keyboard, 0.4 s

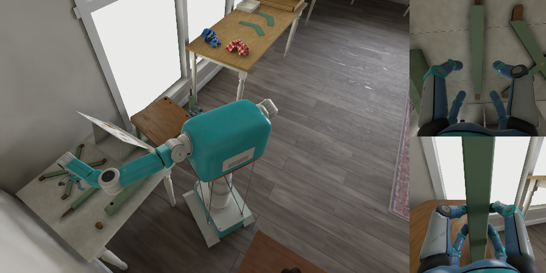R -91 1291 1278, -69 -2 73, 51 70 50, 41, tips 0 -27 122, 28 0 122, 0 28 123, -27 0 122. L -665 1167 599, -1 100 1, -99 -1 -14, 73, tips 0 44 124, 43 0 123, 0 -43 123, -43 0 123. Base. Camera 1302, 1 78 62, 100 -1 0

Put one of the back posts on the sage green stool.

R> r3 x15 thumb 0 0 1 L> x1
